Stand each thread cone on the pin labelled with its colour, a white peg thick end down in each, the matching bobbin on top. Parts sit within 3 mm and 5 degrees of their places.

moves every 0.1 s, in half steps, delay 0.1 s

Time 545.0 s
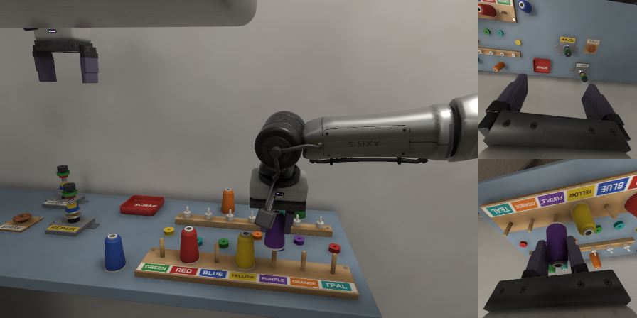C516 R518569378503597526401500512032e589507333 L407507415500600500402500520094e333465381

hold
R502506501
R502514504
R502520501
R500522500
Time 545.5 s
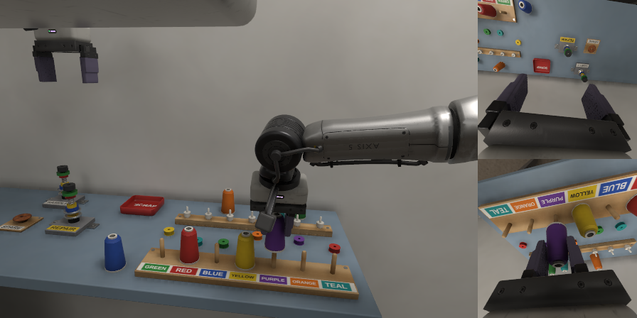C516 R518571378503597526401500512032e589508333 L407507415500600500402500520094e333465381

R500528500
R500534500
R500534500
R500530500
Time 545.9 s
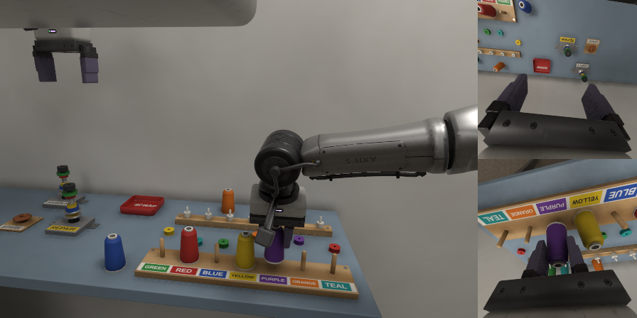C516 R518578378504597526401500512032e587510333 L407506415500600500402500520094e333465381

R500522500
R500514500
R500506500
hold
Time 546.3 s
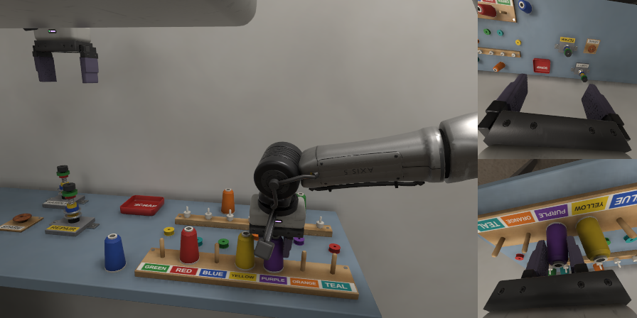C516 R518582378503597526401500512032e586512332 L407507415500600500402500520094e333465381

hold
R500500500500500500510
R500500500500500500508
hold
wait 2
